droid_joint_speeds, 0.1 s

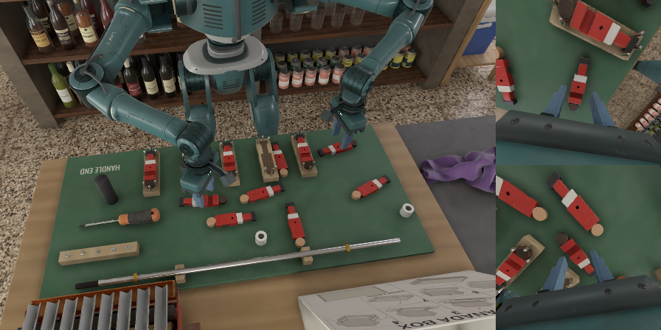R joints 75 34 -82 83 -102 88 -6, 528 -180 881, 1 0 -100, 81 -59 0, 44. L joints 84 54 -97 108 -97 80 -30, 431 236 883, 0 0 -100, -100 -9 0, 44. Torso joints 391. Base. Camera 1049 -197 1655, -60 15 -79, 24 97 0

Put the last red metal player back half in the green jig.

[0.02, 0.11, -0.03, 0.09, 0.08, 0.00, -1.12, 0.60, 0.00, 0.00, 0.00, 0.00, 0.00, 0.00, 0.00, 0.60, 0.000, 0.000, 0.000, 0.00]
